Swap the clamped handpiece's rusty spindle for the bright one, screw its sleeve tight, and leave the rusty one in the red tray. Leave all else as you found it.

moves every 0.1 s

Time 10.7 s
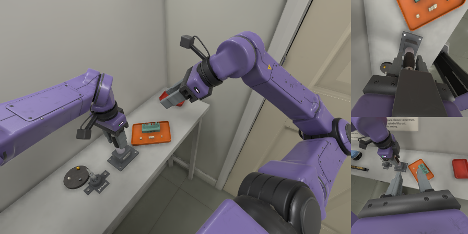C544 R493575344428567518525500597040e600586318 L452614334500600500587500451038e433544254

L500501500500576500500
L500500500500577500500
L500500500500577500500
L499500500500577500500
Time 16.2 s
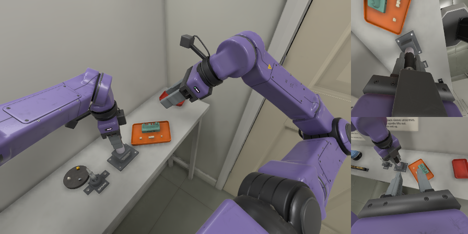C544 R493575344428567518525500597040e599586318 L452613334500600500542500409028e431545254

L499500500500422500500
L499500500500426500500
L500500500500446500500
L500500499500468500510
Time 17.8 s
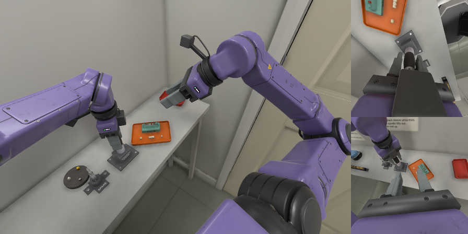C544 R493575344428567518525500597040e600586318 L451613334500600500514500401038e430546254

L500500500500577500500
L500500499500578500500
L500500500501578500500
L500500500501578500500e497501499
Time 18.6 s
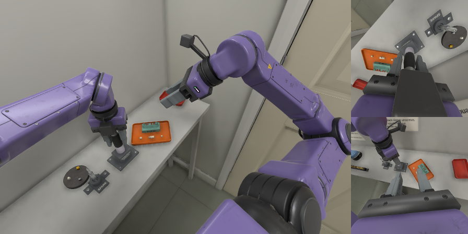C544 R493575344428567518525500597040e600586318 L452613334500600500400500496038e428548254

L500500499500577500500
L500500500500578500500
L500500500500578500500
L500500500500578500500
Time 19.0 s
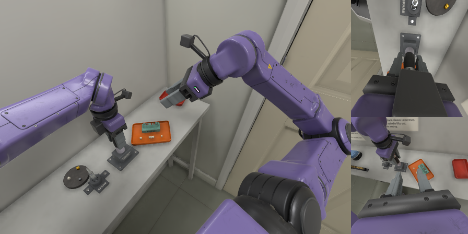C544 R493575344428567518525500597040e600586318 L452613334500600500430500572038e427549254

L500500500500577500500e499500500
L499500500500577500500
L499499500500577500500
L500500500500577500500
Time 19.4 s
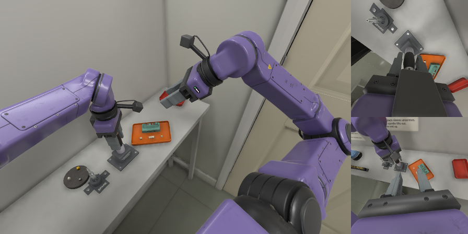C544 R493575344428567518525500597040e600586318 L452613334500600500506500600038e426550254

L500500500500577500500
L500500500500574500500
L500499499500555500500
hold
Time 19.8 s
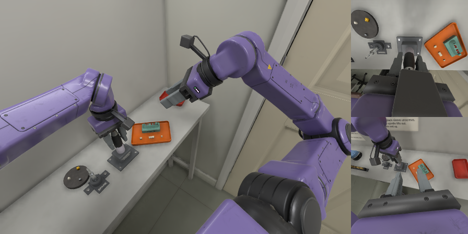C544 R493575344428567518525500597040e600586318 L452613334500600500575500566038e425551254

hold
L500500500500504500462
hold
hold
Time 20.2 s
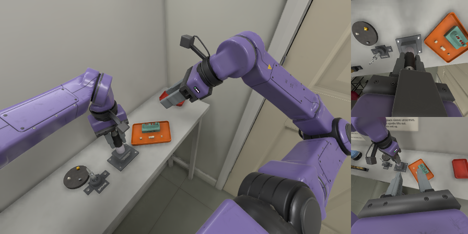C544 R493575344428567518525500597040e600586318 L452613334500600500582500557027e425551254

hold
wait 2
L500500500500477500500
L500500500500454500500
L500500500500434500500e504497500
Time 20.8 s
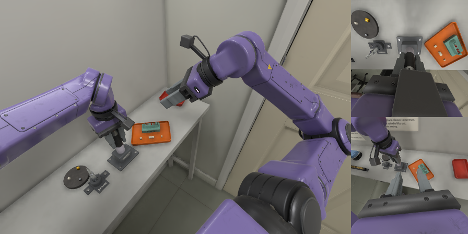C544 R493575344428567518525500597040e600586318 L452613334500600500564500577027e425551254

L499500500500426500500
L499500500500424500500
L499500500500423500500
L499500500500423500500
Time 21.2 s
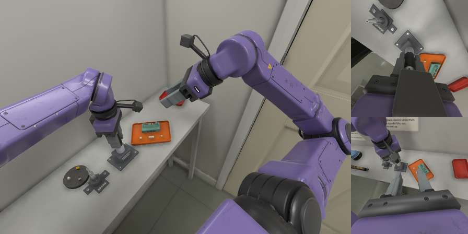C544 R493575344428567518525500597040e599586318 L452613334500600500488500599027e426549254

L499500500500422500500
L499500500500422500500e503496499
L500500500500422500500
L500500500500423500500
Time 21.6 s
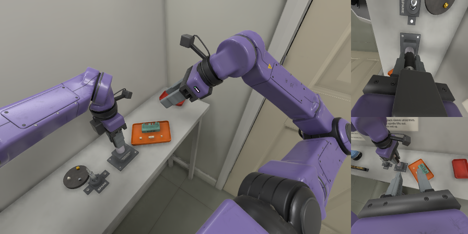C544 R493575344428567518525500597040e599586318 L451613334500600500418500557027e427549254

L500500500500423500500
L500500500500423500500
L500500499500422500500
L500500499500422500500
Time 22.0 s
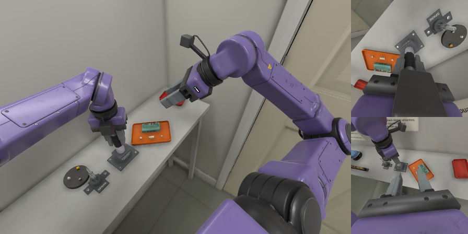C544 R493575344428567518525500597040e600586318 L452613334500600500403500477027e428548254

L500500499500422500500e504494499
L500500500500423500500
L500500500500423500500
L500499500500423500500
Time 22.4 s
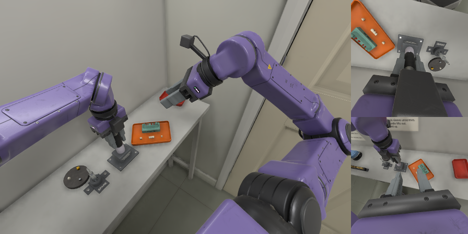C544 R493575344428567518525500597040e600586318 L452613334500600500452500413027e429547254

L500499500500422500500
L500499500500422500500
L500498500500422500500e506493498
L500498500500423500500
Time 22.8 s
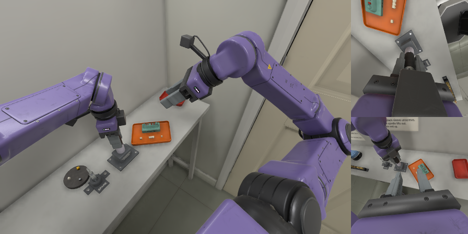C544 R493575344428567518525500597040e600586318 L452613334500600500533500406027e430546254

L500498500500423500500
R500500500 L500498500500423500500
L500497500500426500500
L500497500500445500500
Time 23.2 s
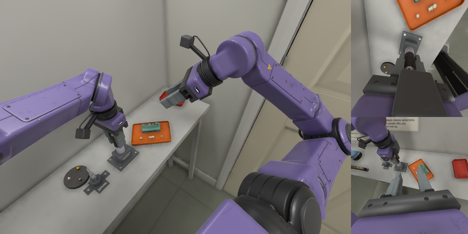C544 R493575344428567518525500597040e600586318 L452613334500600500591500459027e432544253

hold
hold
hold
hold
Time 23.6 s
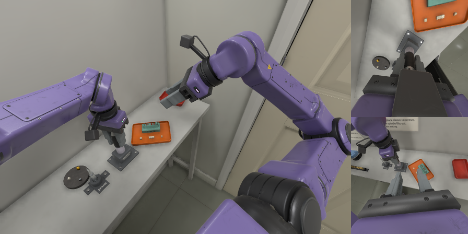C544 R493575344428567518525500597040e600586318 L452613334500600500597500477027e433543253

hold
L500500500
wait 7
L500500500500500500511
hold
hold
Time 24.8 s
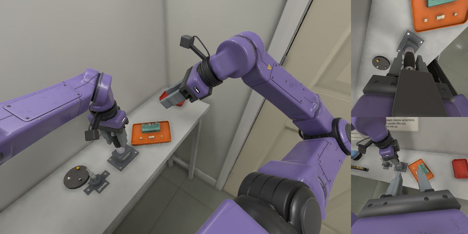C544 R493575344428567518525500597040e600586318 L452613334500600500597500477038e432544253

hold
hold
L500499500500514500500
L500498500500537500500
L500498500500558500500
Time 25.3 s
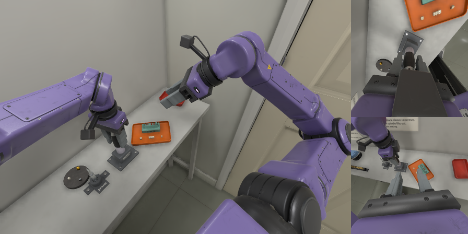C544 R493575344428567518525500597040e600586318 L452613334500600500590500457038e432544253

L499499500500570500500
L499499499500575500500
L499500499500577500500
L500500500500577500500
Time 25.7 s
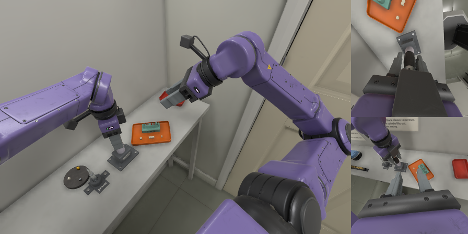C544 R493575344428567518525500597040e600586318 L451613334500600500532500405038e430546254

L500500500500577500500
L500500500500577500500e498502500
L500500500500577500500
L500500500501578500500
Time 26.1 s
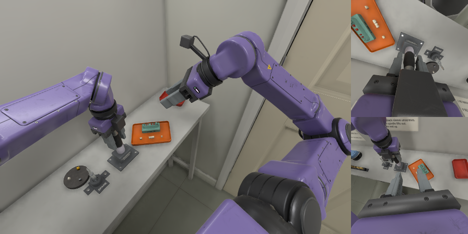C544 R493575344428567518525500597040e600586318 L451613334500600500452500412038e429547254

L500500500501578500500
L500500500500578500500
L500500500500577500500
L500501500500577500500
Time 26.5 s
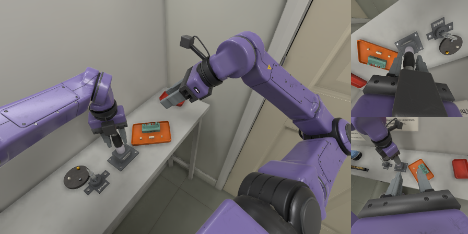C544 R493575344428567518525500597040e600586318 L452613334500600500403500477038e428548254

L500500500500577500500
L500500499500577500500
L500500499500577500500
L500500499500578500500e499500500
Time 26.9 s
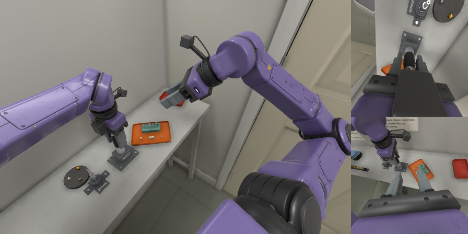C544 R493575344428567518525500597040e600586318 L452613334500600500418500557038e427549254

L500501500500578500500
L500500500500578500500
L500500500500577500500
L500500500500577500500
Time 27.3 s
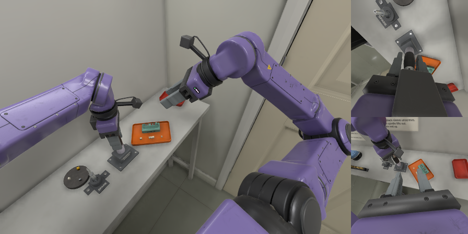C544 R493575344428567518525500597040e600586318 L452613334500600500488500599038e426550254

L499500500500577500500
L500500500500577500500
L500500500500577500500
L500500500500563500500
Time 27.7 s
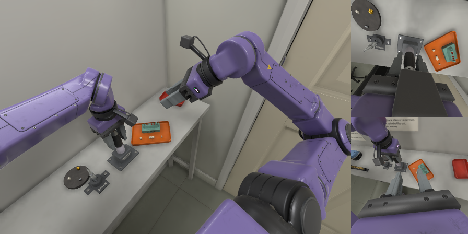C544 R493575344428567518525500597040e600586318 L452613334500600500565500576038e425551254

L500500500500541500500
hold
L500500500500507500462
hold
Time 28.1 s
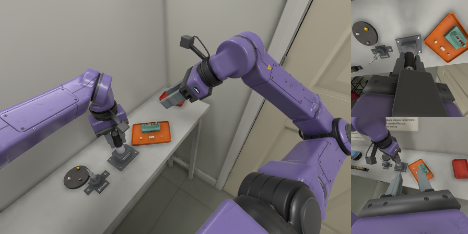C544 R493575344428567518525500597040e600586318 L452613334500600500582500557027e425551254

hold
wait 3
L500500499500477500500
L500500499500453500500e503496500
L500500499500434500500
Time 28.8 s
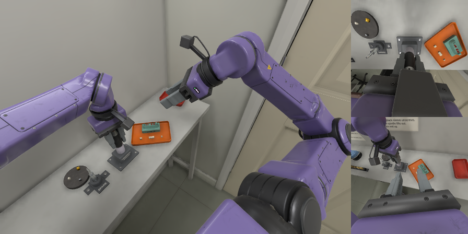C544 R493575344428567518525500597040e600586318 L452613334500600500564500577027e425551254

L500500500500426500500
L500500500500424500500
L500500500500423500500
L500500500500423500500
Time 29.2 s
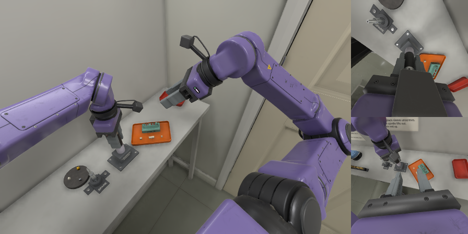C544 R493575344428567518525500597040e600586318 L452613334500600500487500599027e426550254

L500500500500423500500
L500500500500423500500
L500500500500422500500e503496499
L500500500500422500500
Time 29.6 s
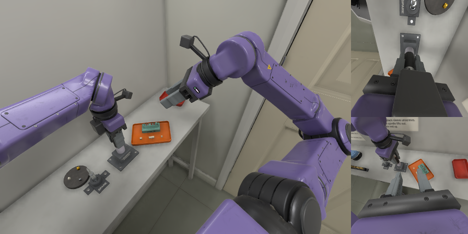C544 R493575344428567518525500597040e600586318 L452613334500600500418500557027e427550254

L500500500500422500500
L500500500500423500500
L500500500500423500500
L500500500500423500500
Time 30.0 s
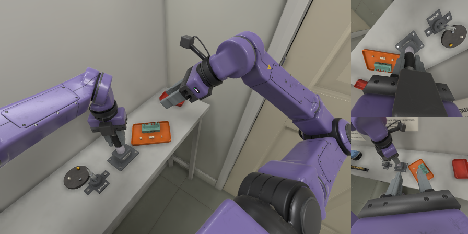C544 R493575344428567518525500597040e600586318 L452613334500600500403500477027e427549254

L500500500500422500500e504495499
L500500500500422500500
L500499500500422500500
L499499500500423500500
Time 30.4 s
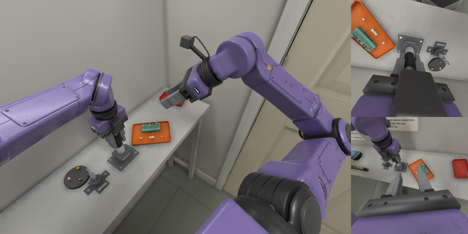C544 R493575344428567518525500597040e600586318 L452613334500600500452500412027e428547254

L499499500500423500500
L500498500500423500500
L500498500500422500500e507494499
L500499499500422500500
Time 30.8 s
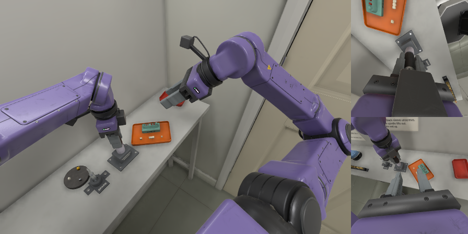C544 R493575344428567518525500597040e600586318 L452613334500600500533500406027e430546254

L500499499500422500500
L500499499500423500500
L500499500500427500500
L500499500500446500500
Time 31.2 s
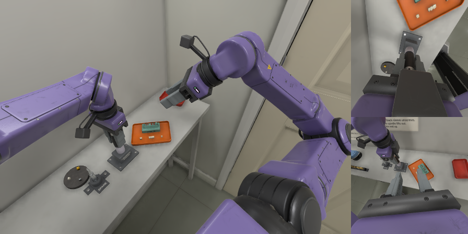C544 R493575344428567518525500597040e600586318 L452612334500600500591500459027e431544253

L500499500500468500500
hold
hold
hold
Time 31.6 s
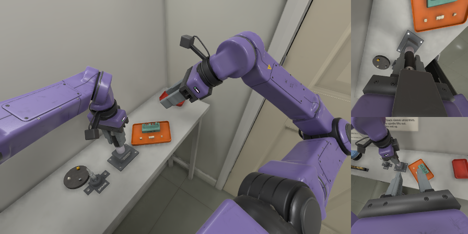C544 R493575344428567518525500597040e600586318 L452612334500600500597500477027e432544253

hold
L500493500
L500486500
L500475500
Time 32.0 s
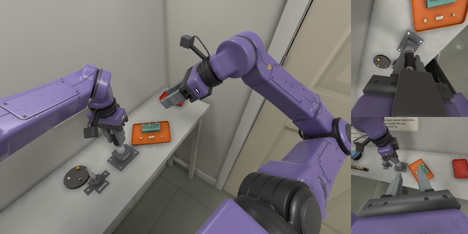C544 R493575344428567518525500597040e600586318 L452610334500600500597500477027e432543253

L500467499
L500455499
R499500499 L499445499e506490496
R494504497 L496439493e500488492
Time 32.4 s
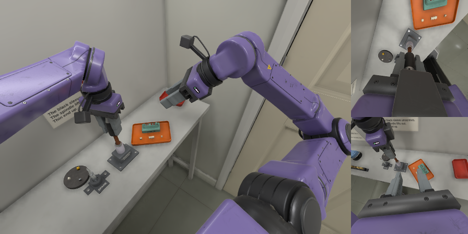C544 R493575344428567518525500597040e600586318 L452596334500600500597500477027e434540252

R487509495500499499500 L492440485501500500500
R476517490500497499500 L483452470503500500500
R465523486501495499500 L476467456504500501500e465461451
R456529482500493499500 L471483445505500501500e456462440
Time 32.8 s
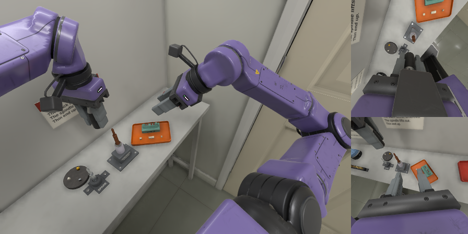C544 R485580341428567516522500598040e598584320 L446581325499600504597502477027e428532243

R450534480500492498500 L469493440505500501500
R448538480500491498500 L468499438505500501500
R446540482500490499500 L468501437505500501500
R447542486500491499500 L468502437505500501500
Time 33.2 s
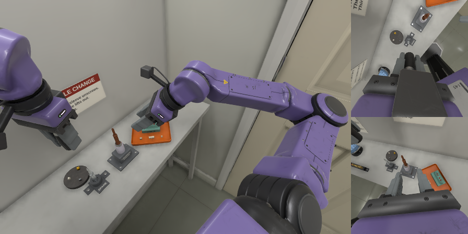C544 R469592335428569509512500599040e591575328 L436580306498599510597505477027e414523223

R450542490500492499500 L468502437505500501500
R457539495 L470503441505500501500
R464534498e467480518 L473503447504500501500e472509439
R473527500 L478503457
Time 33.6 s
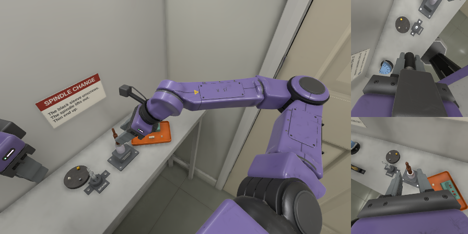C544 R457603334429570505507500600040e580567335 L428580290497599516597507477027e404523202

R480519501 L484502467501500501500
R488512501 L490502480
L495501489500500500500
R498502501
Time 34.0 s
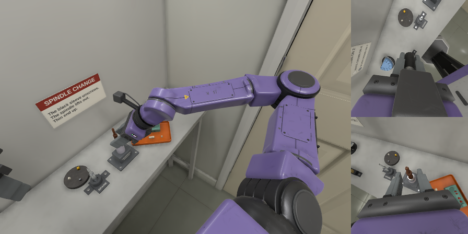C544 R452608334428570505507500600040e575564338 L424581282496598517597508477027e400525193

hold
L500500500
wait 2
R500500500500500500460
hold
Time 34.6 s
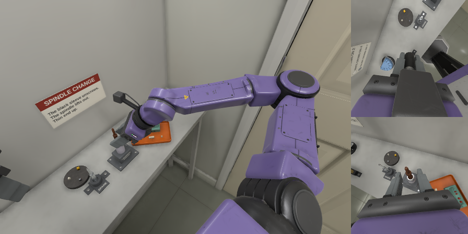C544 R452608334428570505507500600040e574564338 L424581281496598517597508477027e400526192

hold
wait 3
R500493500
R500485500
R500473500
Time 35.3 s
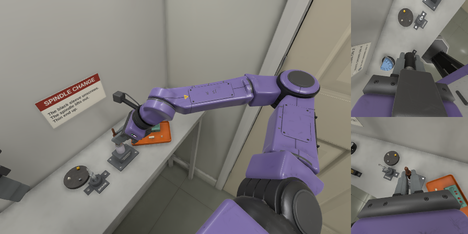C544 R452608334429570505507500600012e574564338 L424581281496598517597507477027e400526192

R501462502500501501500
R505453510497505504500
R511453519494511505500
R516475523488516502500
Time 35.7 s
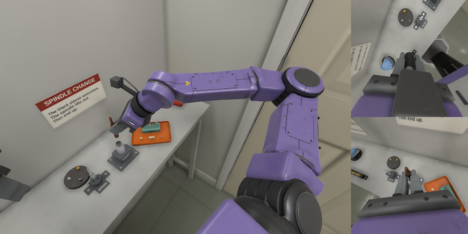C544 R452597337428570506511503599012e576562337 L424581282496598517597508477027e400526193

R514490528485518500500
R512499528483520500500
R511501525483520500500
R512501522483521501500
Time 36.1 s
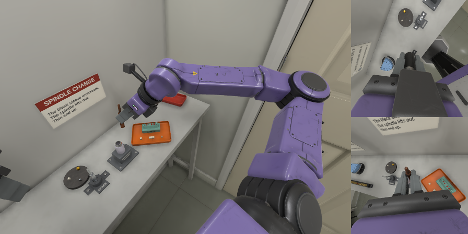C544 R457594345430571508531520593012e579564335 L424581281496598517597507477027e400526192

R512502522484521501500
R512502524484521501500
R512502524484521501500
R512502524484521502500
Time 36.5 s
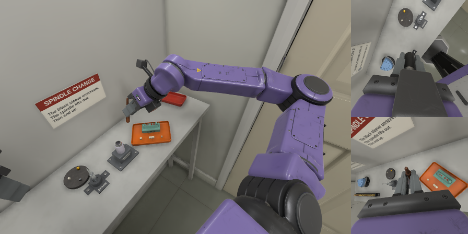C544 R460595352431571511550536579012e581566334 L424581281496598517597508477027e400526192

R512502523484521502500
R512502523484521502500
R512502523484521502500
R512502524484521502500
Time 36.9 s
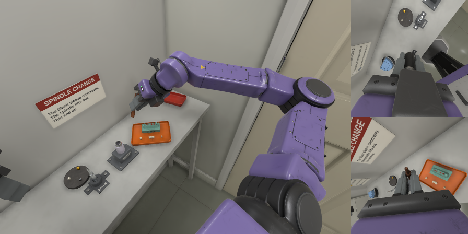C544 R464595359432572514563548561012e582567334 L424581282496598517597508477027e400526192

R512502523484521502500
R512502523484521502500
R511502523485521503500
R511502524485521503500
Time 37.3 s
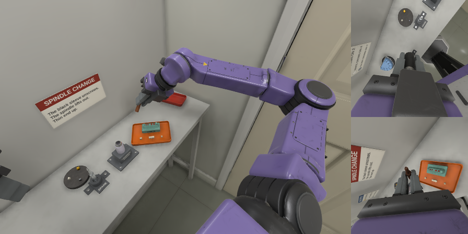C544 R468596367434573517574559532012e583568333 L424581282496598517597508477027e400526192

R512503523485521503500
R512502523485521503500
R512502523485521503500
R512502524485522504500
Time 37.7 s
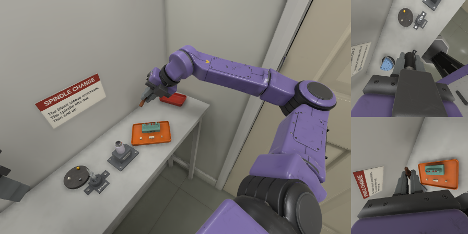C544 R471597374436574519576565505012e584569333 L424581282496598517597508477027e400526192

R512502523485522504500
R512502523485522504500
R512502523485521504500
R512502523485521504500
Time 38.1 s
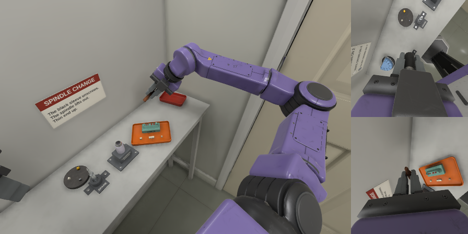C544 R475598381437575522571566476012e584569333 L424581282496598517597508477027e400526192

R512502523485521504500
R511501523486522504500
R511501523486522504500
R511501523486522505500
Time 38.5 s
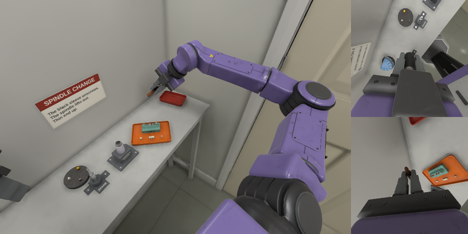C544 R479598389440576524559563450012e583569333 L424581282496598517597508477027e400526192

R512502523486522505500
R512502523486522505500
R512502523486522505500
R512502523486522505500
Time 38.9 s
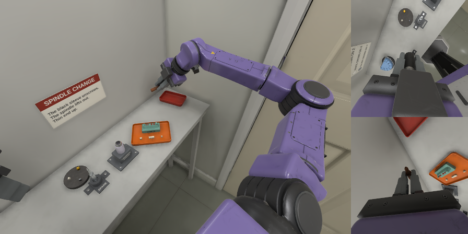C544 R482599396442577527541557429012e583569334 L424581282496598517597508477027e400526192

R512502523486522505500
R512503523487522506500
R512503523487522506500
R512504523487522506500
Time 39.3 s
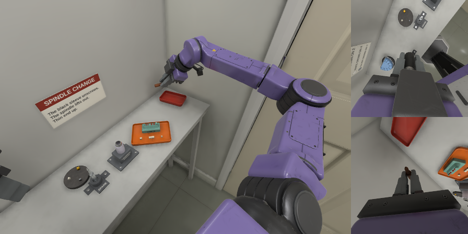C544 R486600403444577529519546414012e581568335 L424581282496598517597508477027e400526192

R511505522487522506500
R511507522487522506500
R511509522487522506500
R511510521487522506500
